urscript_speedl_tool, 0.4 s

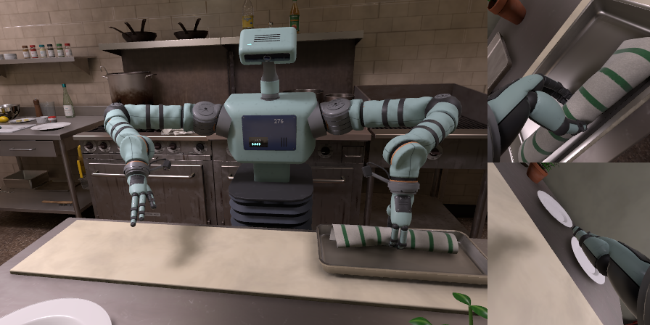R -268 381 714, 5 97 -25, 17 -25 -95, 23, tips 46 87 62, 22 120 82, 3 125 91. L 346 431 677, 6 94 35, 17 -35 92, 36, tips 12 -12 105, 18 -60 106, 3 -61 106. Base. Camera 477, -1 32 95, 100 4 0

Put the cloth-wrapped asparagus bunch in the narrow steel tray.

speedl(in_tool([-0.001, 0.000, 0.001, 0.00, 0.00, 0.00]), a=5) # right
rq_move(181) # right
set_thumb([0.000, 0.000, 0.000]) # right
set_index([0.000, 0.000, 0.000]) # right
set_middle([0.000, 0.001, -0.001]) # right
speedl(in_tool([0.000, -0.004, -0.001, -0.31, 0.00, -0.01]), a=5) # left
rq_move(145) # left
set_thumb([-0.004, 0.072, 0.016]) # left
set_index([0.003, -0.064, 0.013]) # left
set_middle([-0.002, -0.049, 0.009]) # left
set_base([0.000, 0.000, 0.000])
